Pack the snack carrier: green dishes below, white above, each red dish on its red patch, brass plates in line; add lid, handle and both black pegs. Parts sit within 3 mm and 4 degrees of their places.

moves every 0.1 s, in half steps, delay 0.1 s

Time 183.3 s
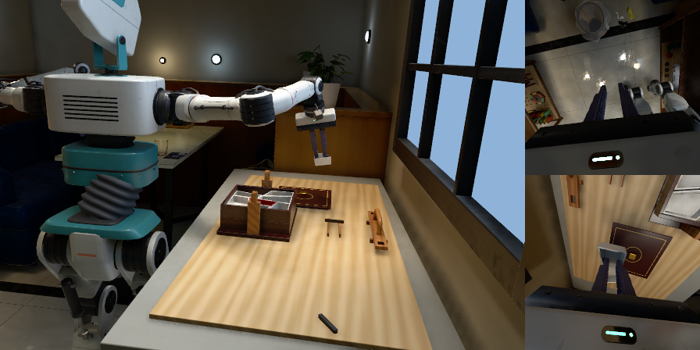C516 R555585601522594526403520513016e499533521 L320587679500600501598500482028e262543637

B490500500
B490500500
B490500500
B490500500
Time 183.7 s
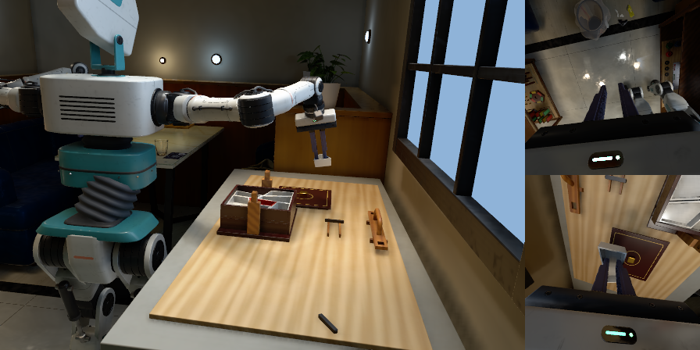C516 R555585596522594526403520513016e498533517 L320587674500600501598500482028e261543633

B490500500
B491500500
B492500500
B493500500
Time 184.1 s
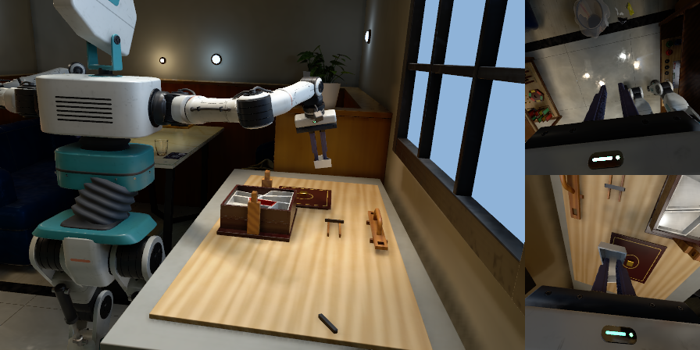C516 R554585592522594526403520513016e498533513 L319587670500600501598500482028e261543629

B494500501
B495500501
B495500500
B496500499
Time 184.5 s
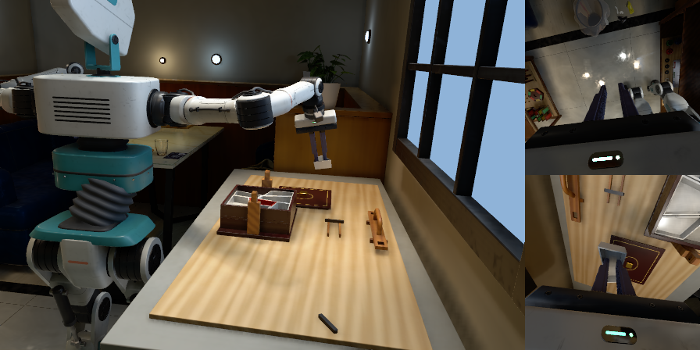C516 R554585589522594526403520513016e498533510 L319587667500600501598500482028e260543626

hold
hold
B498500501
B495500501
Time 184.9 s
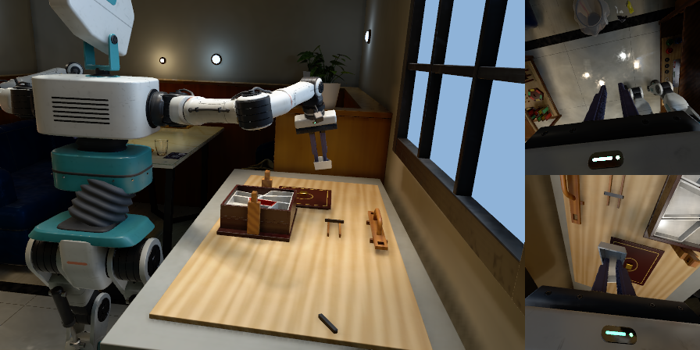C516 R554585588522594526403520513016e497533509 L319587666500600501598500482028e260543625

B495500500
hold
B500500498
B501500495
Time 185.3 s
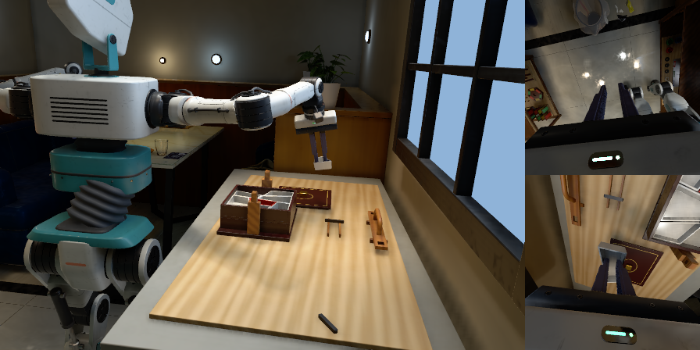C516 R554585586522594526403520513016e497533507 L318587664500600501598500482028e260543623

B500500493
B500500491
B500500489
B500500487
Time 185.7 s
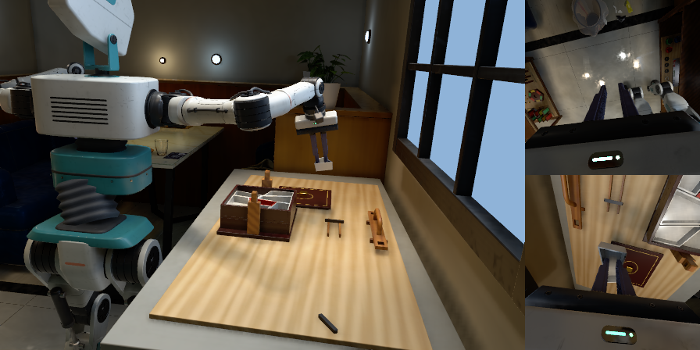C516 R554585583523594526403520515016e496533505 L321587666500600501598500480028e261543626

B500500486
B500500485
B500500484
B500500484
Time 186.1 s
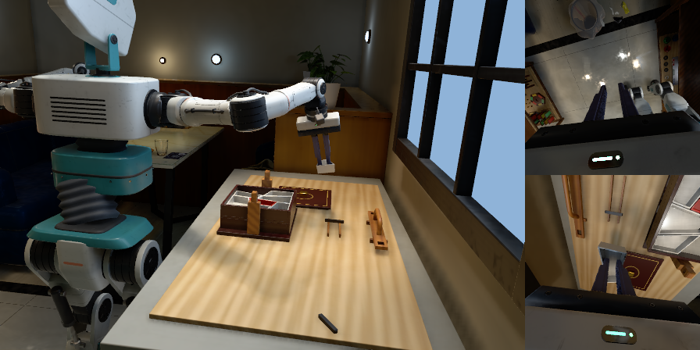C516 R555585576524594525404520519016e494533500 L325587668500600500597500476028e264543631

B500500484
B500500483
B500500484
B500500485
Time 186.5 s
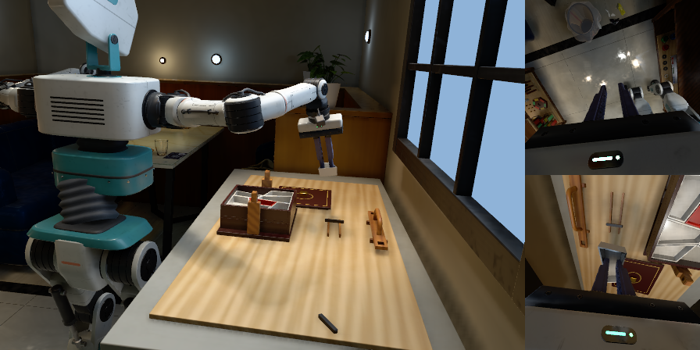C516 R556585567525594523405520524016e491533494 L331587671500600500596500471028e268543636

B500500486
B500500487
B500500489
B500500491
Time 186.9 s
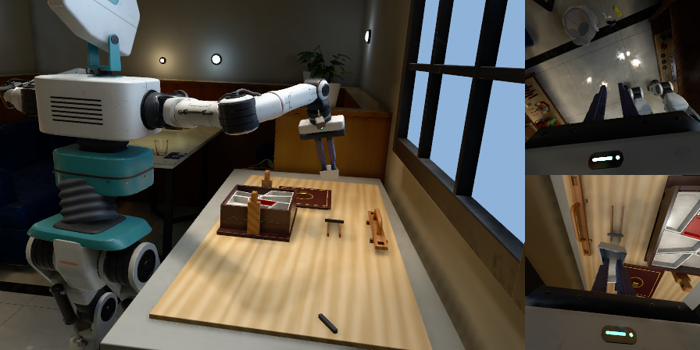C516 R557585559526594522406520528016e488533489 L336587673500600500594500467028e272543641

B500500493
B500500495
hold
hold
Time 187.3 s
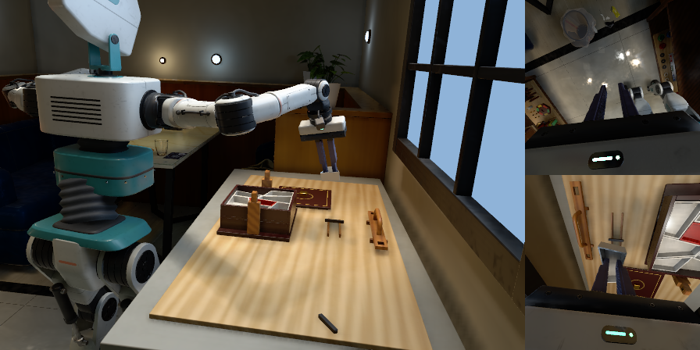C516 R557585555527594522407520530016e487533487 L339587674500600500594500465028e274543644

B500500498
B500500495
B500500493
B500500491
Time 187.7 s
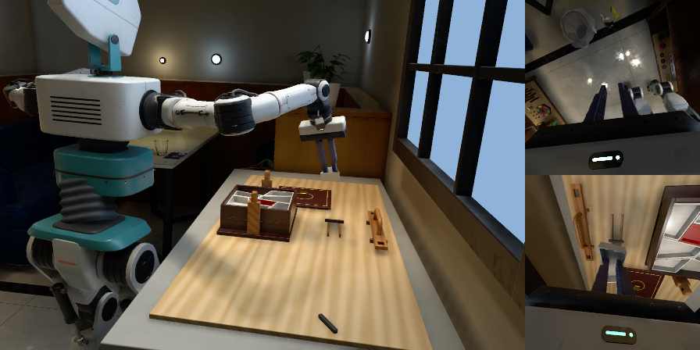C516 R557585553527594521407520531016e486533486 L340587674500600500593500464028e275543644

B500500489
B500500488
B500500486
B500500485
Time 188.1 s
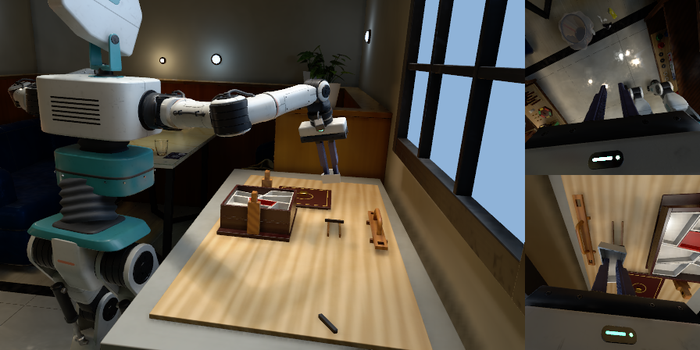C516 R557585548527594520408520534016e484533483 L344587675500600500592500461028e278543648

B500500484
B500500483
B500500483
B500500484
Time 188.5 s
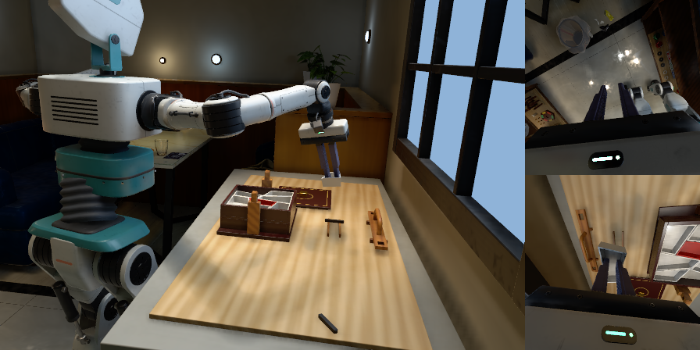C516 R556585539528594519410520538016e481533478 L350587677500600500590500457028e282543652

B500500484
B500500484
B500500485
B500500487
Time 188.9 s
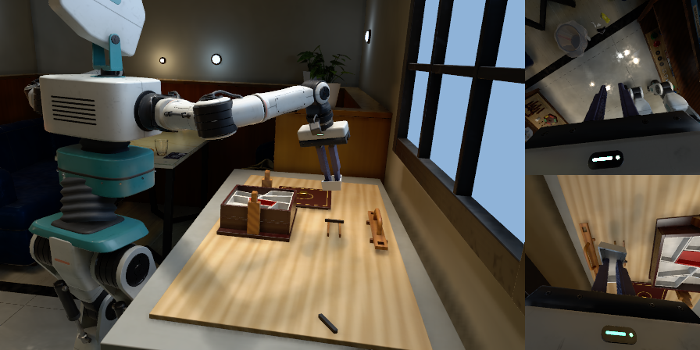C516 R555585530529594518412520543016e477533473 L356587678500600500588500452028e288543657

B500500489
B500500491
B500500492
B500500494
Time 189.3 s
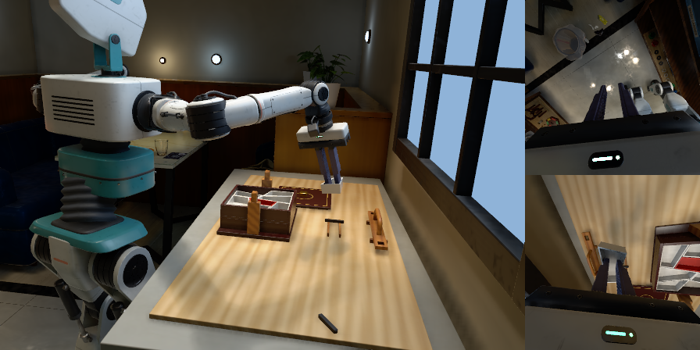C516 R554585524530594517413520546016e474533469 L361587679500600500586500449028e291543660

B500500496
hold
B500500497
B500500494
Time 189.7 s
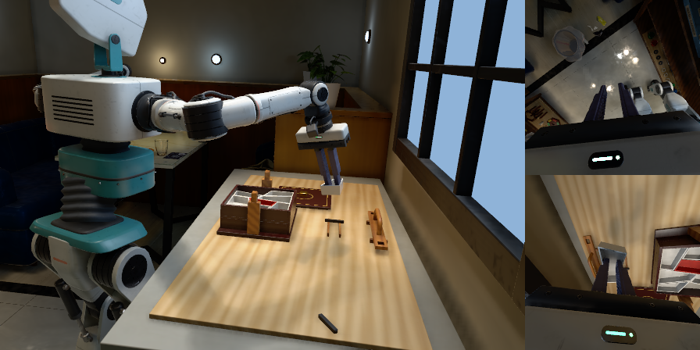C516 R554585521530594516414520547016e472533468 L362587679500600500585500448028e293543661

B500500490
B500500487
B500500485
B500500486
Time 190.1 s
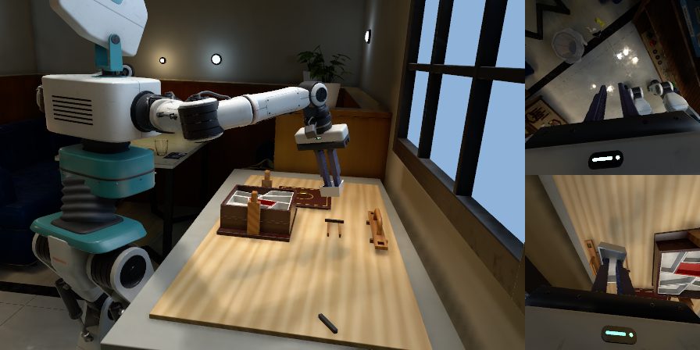C516 R553585517531594515415520549016e470533465 L366587679500600500584500446028e296543664

B500500489
B500500492
hold
hold
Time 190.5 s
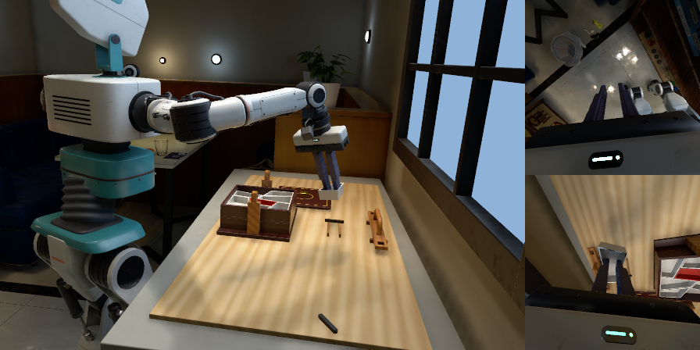C516 R551585510531594514417520552016e467533462 L370587680500600500582500443028e300543667

hold
hold
hold
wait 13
R493502509499494502500
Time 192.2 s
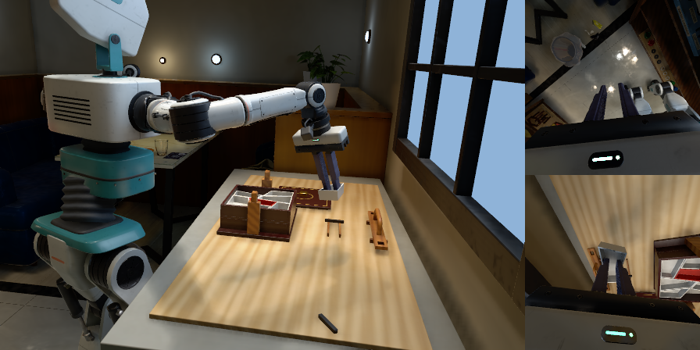C516 R551585510531594514417520552016e467533462 L370587680500600500582500443028e300543667

R485504519496486502500
R479504527495482504500
R473506532492478507500
R462510546491466508500
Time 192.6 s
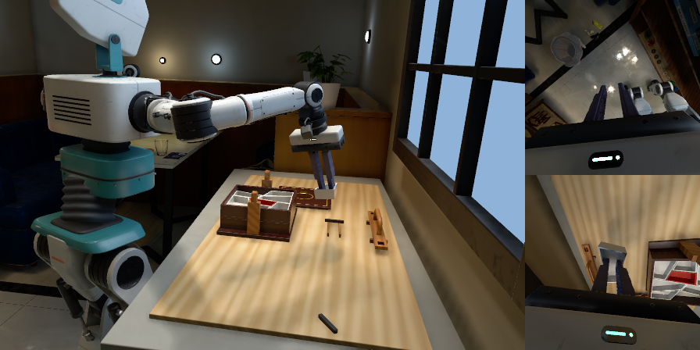C516 R548586515527595514412519543016e468533462 L370587680500600500582500443028e300543667

R452514559490456510500
R444514568490450513500e532508515
R440514575492446514500
R440516577495444514500
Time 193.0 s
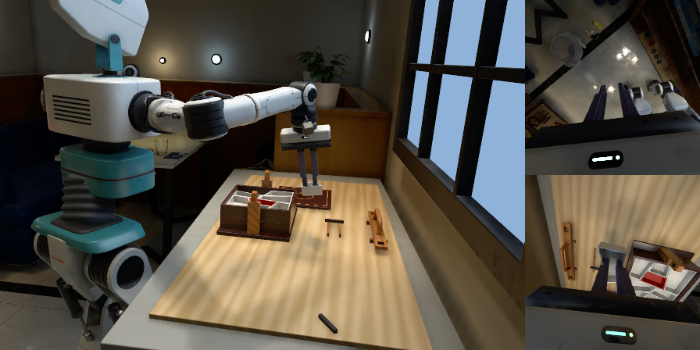C516 R537589528515598514401513509016e473532465 L370587680500600500582500443028e300543667

R438516576496444512500
R438514576497444513500
R440514575500444513500
R438514576505444514500
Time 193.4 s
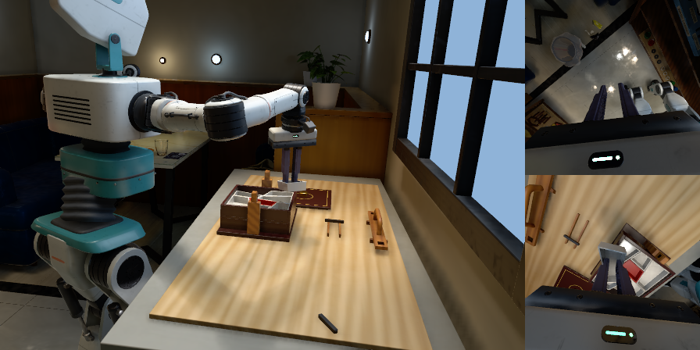C516 R523592545499599514406504466016e483533471 L370587680500600501582500443028e300543667

R437514575506444515500e547516541
R438514576507444513500e549520548
R440514575509446512500
R443512570510448513500
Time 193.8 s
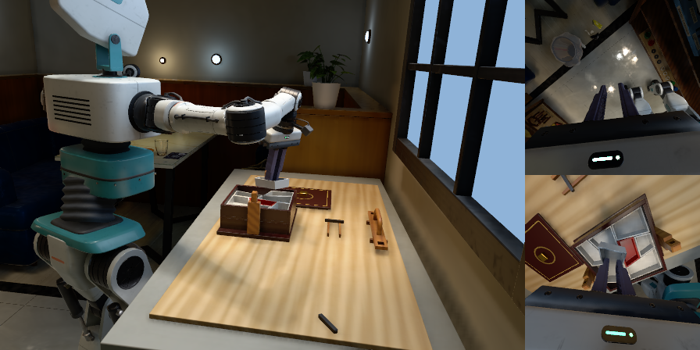C516 R509596562483597514429498429016e493536481 L370587680500600500582500443028e300543667

R448510564511454511500
R461514551511464509500
R470516535508476506500
R484518521505486504500
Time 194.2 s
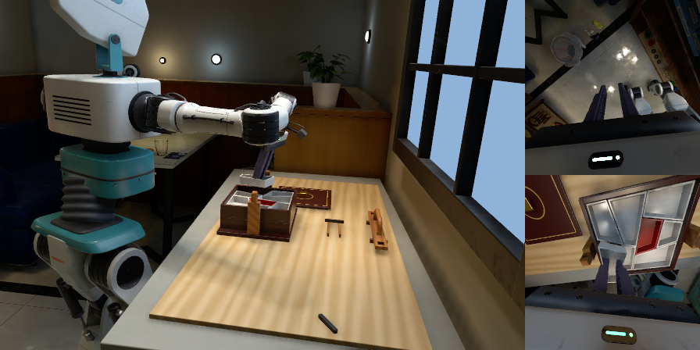C516 R499599575471595514455499411016e502539491 L370587680500600500582500443028e300543667

R493520509503492502500
R498512503
hold
R500500500
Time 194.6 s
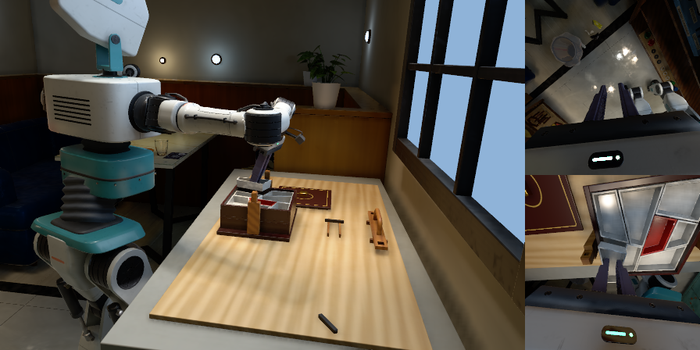C516 R497602577469594514460500408016e503540494 L370587680500600500582500443028e300543667

hold
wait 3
R500508500
R501518498
R501524498
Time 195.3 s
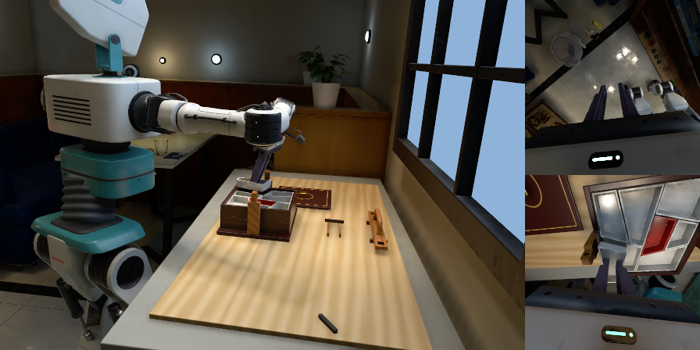C516 R497603577469594514460500408016e503540494 L370587680500600500582500443028e300543667

R501524498
R500524500
R500522500
R500518500
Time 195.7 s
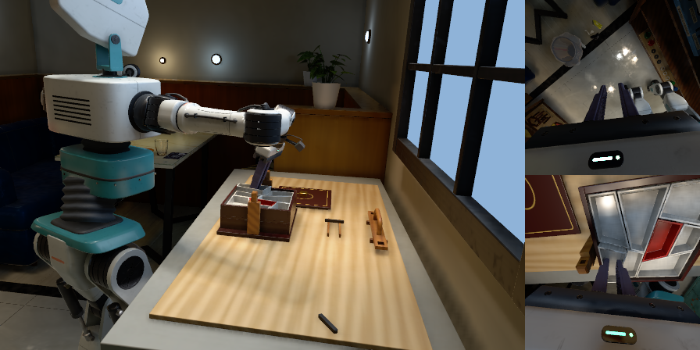C516 R498608576469594514460500408016e503540494 L370587680500600500582500443028e300543667

R500512500500500500492
R499506502500500500492
R499504502500500500492
R500502500500500500497
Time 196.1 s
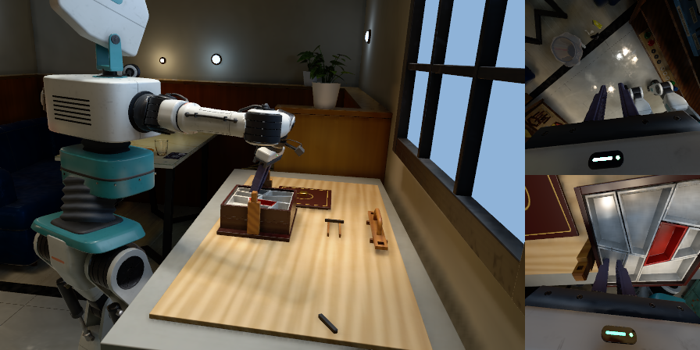C516 R498611577469594514460500408008e503541494 L370587680500600500582500443028e300543667

hold
hold
hold
hold
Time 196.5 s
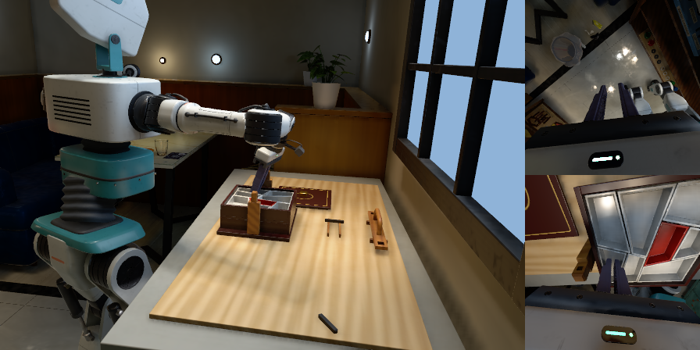C516 R498611577469594514460500408001e503541494 L370587680500600500582500443028e300543667

R500500500500500500506
hold
hold
R500484500
R500466500
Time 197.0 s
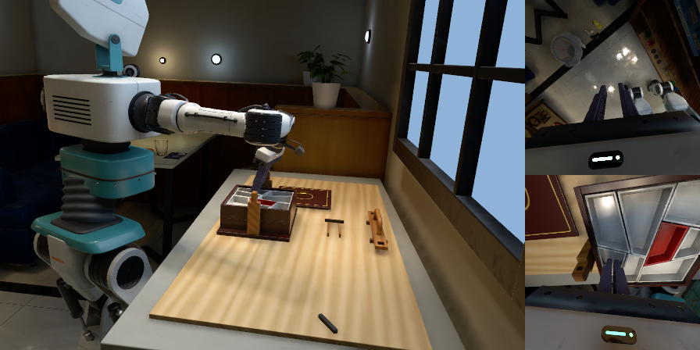C516 R498611576469594514460500408004e503541494 L370587680500600500582500443028e300543667

R500450500
R500440500
R502424501
R505418504498500499500
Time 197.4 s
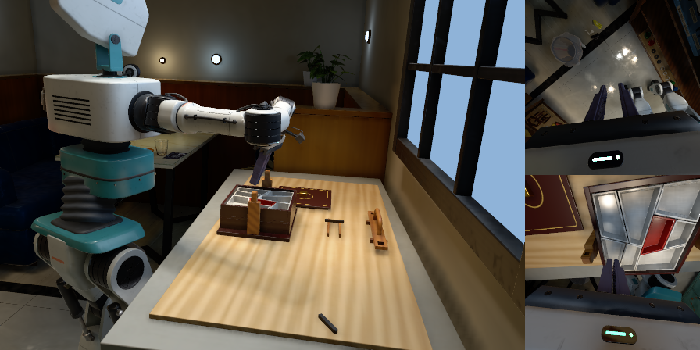C516 R498599576469594514460500408004e503540493 L370587680500600500582500443028e300543667

R519436518498496496500
R539462535499494492540
R563486556497490488540
R583502572495488484540e535506595 Le499500502
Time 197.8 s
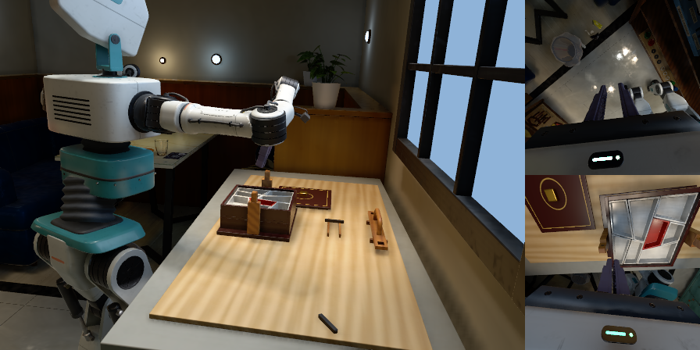C516 R504587582473596512463502407007e506541500 L370587680500600501582500443028e300543667

R591522578495488481530
R590540577494488478500
R583564572495488481500
R580576567496488482500
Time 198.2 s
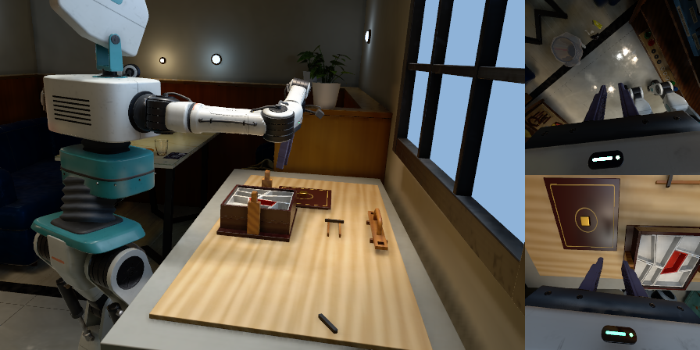C516 R523592599485599506472501404044e513543522 L370587680500600501582500443028e300543667

R578580563496488482500
R571576558496490482500
R559566548497492485500
R544554534497494488500
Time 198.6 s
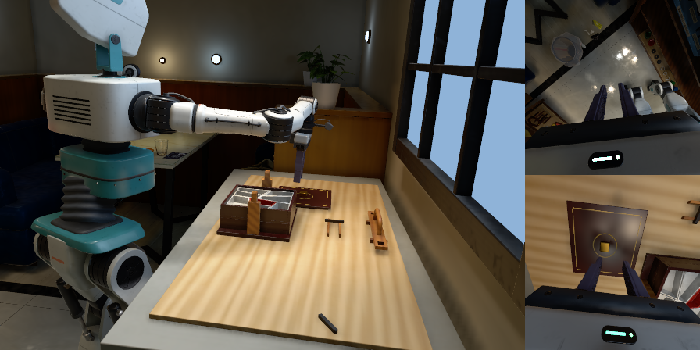C516 R539609612495600501480500402048e513547540 L370587680500600501582500443028e300543667

R527542521499496492500
R514532511
R508518503500498497500
hold
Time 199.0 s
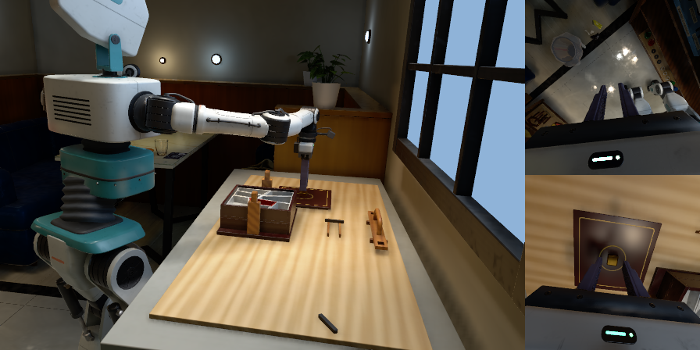C516 R544617616499600500483500402048e512550548 L370587680500600501582500443028e300543667

hold
hold
hold
R502508501
R502518501
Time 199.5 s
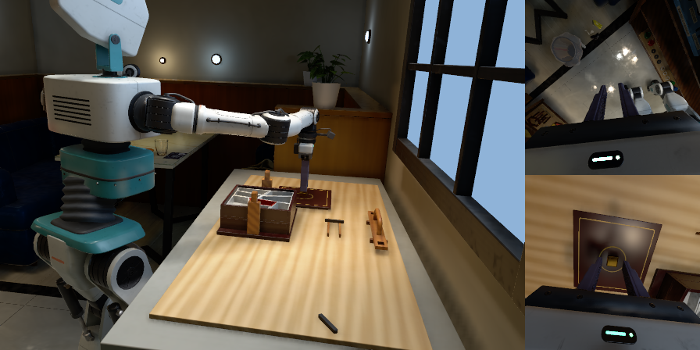C516 R544617616500600500483500401048e512550548 L370587680500600500582500443028e300543667

R500522500
R500520500
R500516500
R500514500501500498460
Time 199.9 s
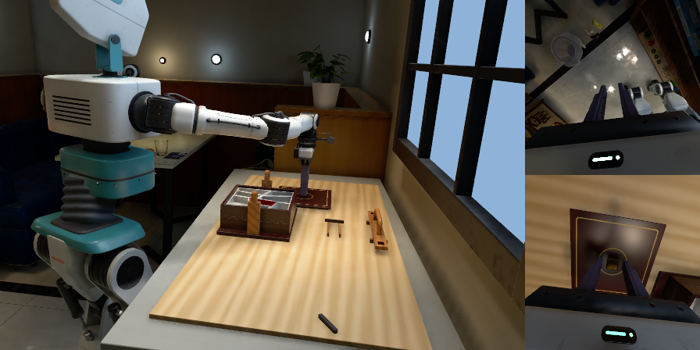C516 R544622616500600500483500401048e511552548 L370587680500600500582500443028e300543667

R500508500503500500460
R501504498500500500460
R500502500500500500464
hold
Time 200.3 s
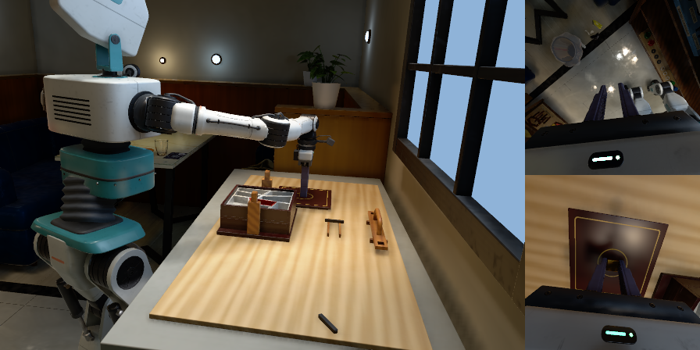C516 R544623616500600500483501401027e511552548 L370587680500600500582500443028e300543667

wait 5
R500486500
R500470500
R498452499
R497438498
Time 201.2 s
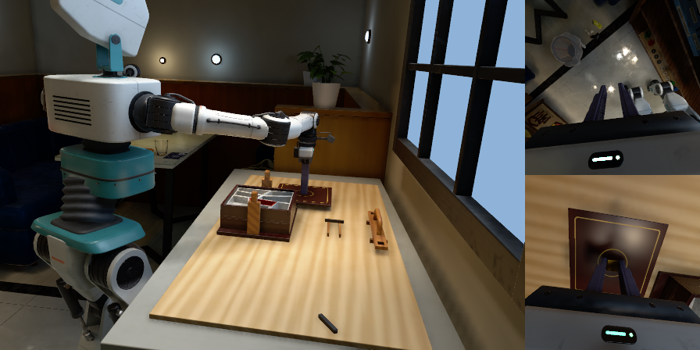C516 R544619616500600500483501401027e511551548 L370587680500600500582500443028e300543667

R495416494
R491398488
R491388485
R488392483
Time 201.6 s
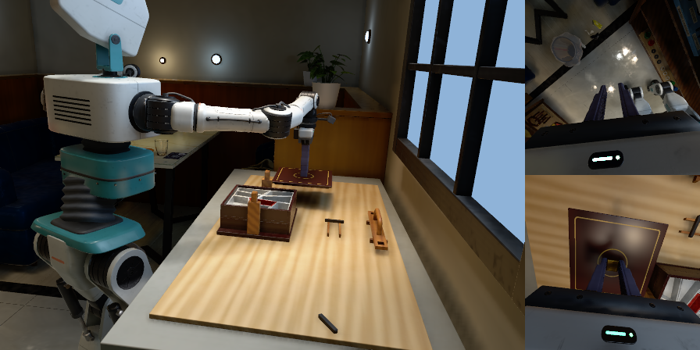C516 R543600614501600501483501401027e512545545 L370587680500600500582500443028e300543667

R479418471
R470450454
R454476429
R439492409e500498396
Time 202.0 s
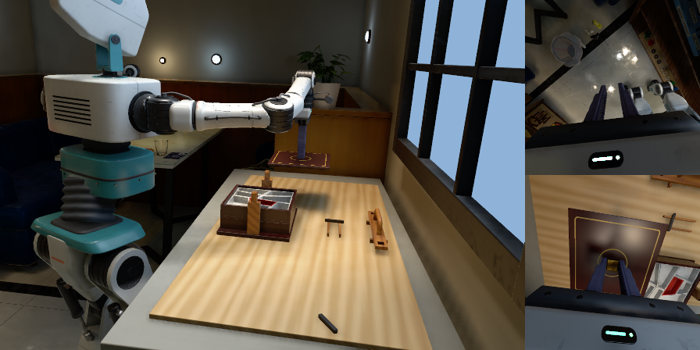C516 R537584606501600501483501401027e513539539 L370587680500600500582500443028e300543667

R430500398
R427500395
R428500394
R430500395498500503500
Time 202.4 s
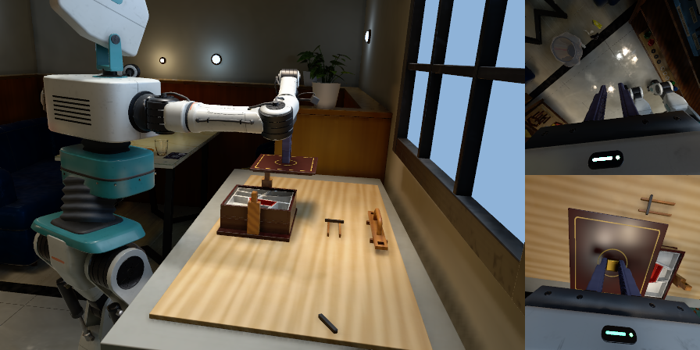C516 R522584583502600501483501401027e511539515 L370587680500600500582500443028e300543667

R430498400
R436500410
R451506429
R465512450
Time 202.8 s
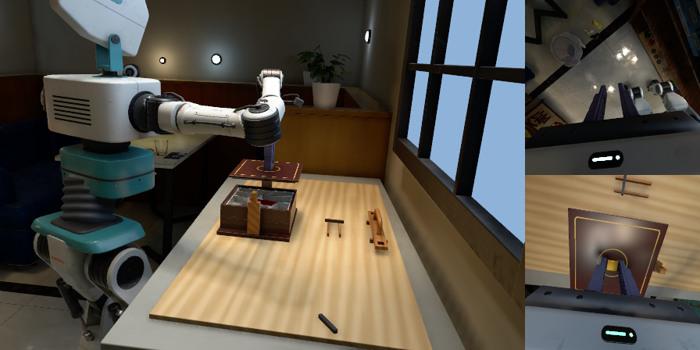C516 R508584563501600501483501401027e502539493 L370587680500600500582500443028e300543667

R479518471
R490520487
R496512495
hold
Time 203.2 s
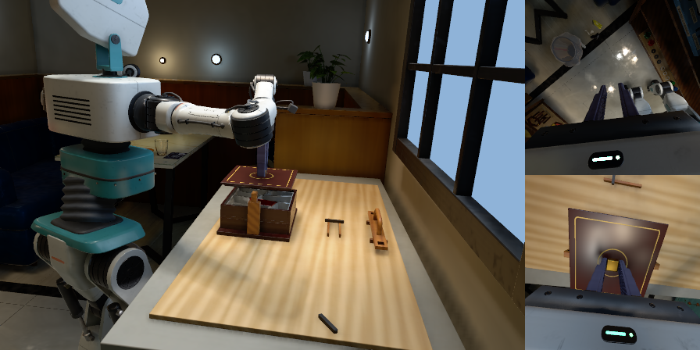C516 R504588557500600500483500401027e497539484 L370587680500600500582500443028e300543667

hold
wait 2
R502504501
R503510500
R503512500499500502500
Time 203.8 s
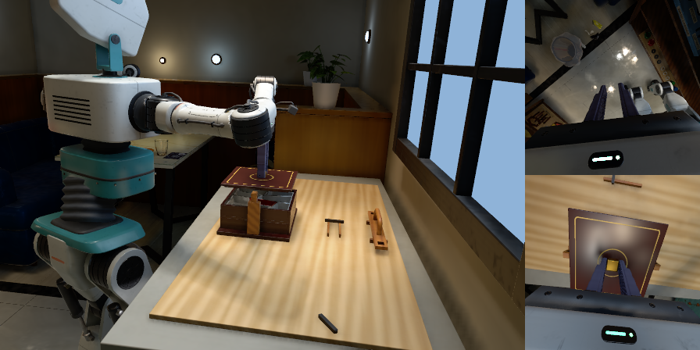C516 R504589557500600500483500401027e496539484 L370587680500600500582500443028e300543667

R500512500
R499512502
R500512500
R500512500
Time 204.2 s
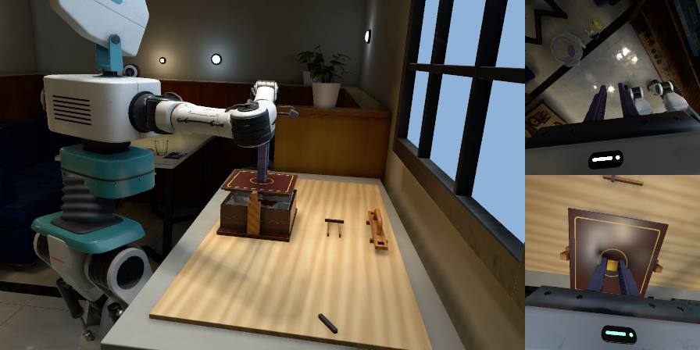C516 R504592557500600500483500401027e496538484 L370587680500600500582500443028e300543667

R500514500
R498522499
R498530499
R500530500
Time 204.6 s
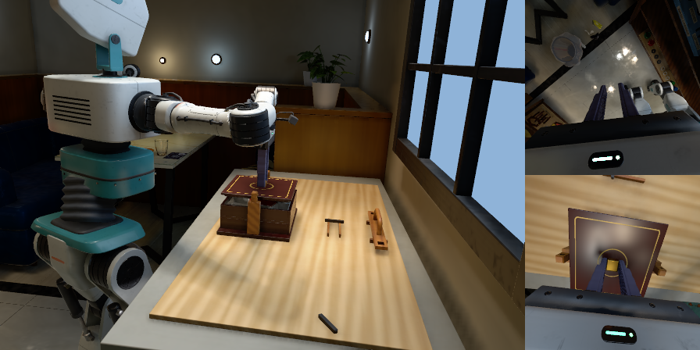C516 R504597557500600500483500401027e496538483 L370587680500600500582500443028e300543667

R500524500
R500518500e500506497
R500514500500500500517
R500508500
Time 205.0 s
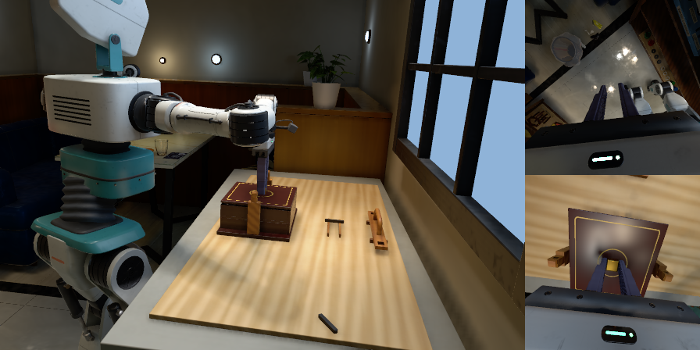C516 R504603557500600500483500401027e495538483 L370587680500600500582500443028e300543667

R500504500
hold
hold
hold
hold
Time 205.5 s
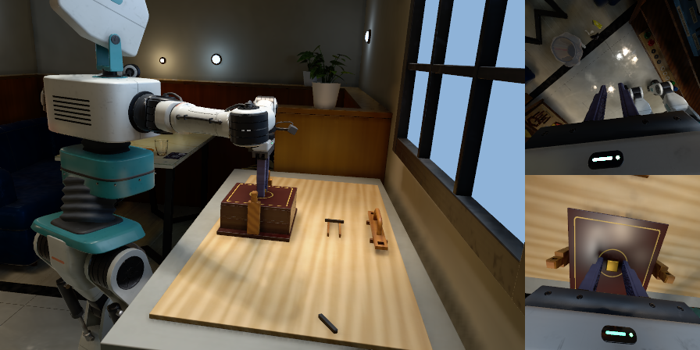C516 R504603557500600500483500401044e495539483 L370587680500600500582500443028e300543667

hold
R500484500
R503468500500502500500
R511464499501506498500
R526468495501514498500
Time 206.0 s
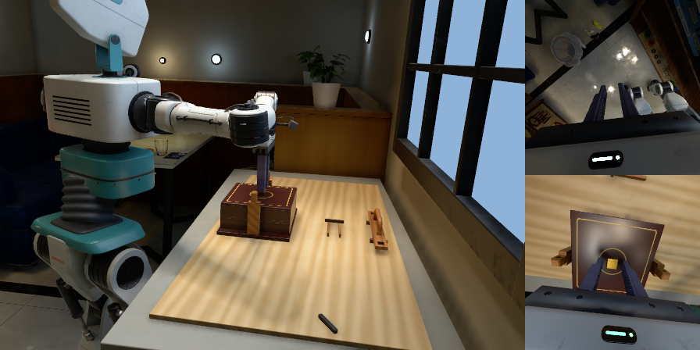C516 R505599557500600500482500402044e495539483 L370587680500600500582500443028e300543667

R556480490500528497500
R582494485498542496491
R605506483499552494500
R618510482502560491500
